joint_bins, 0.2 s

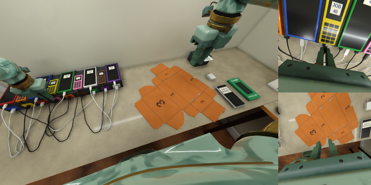R joints 140 70 -110 121 150 -120 91, 407 -327 1032, 0 0 -100, 0 -100 0, 25. L joints 102 56 -104 84 117 -88 54, 557 376 837, 2 -1 -100, 0 -100 1, 8. Torso joints 245. Base. Camera 174 -20 1267, 54 -16 -83, -28 -96 0

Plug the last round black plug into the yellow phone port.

128 128 128 127 128 128 128 57 127 125 129 122 129 128 125 0 128 128 128 128
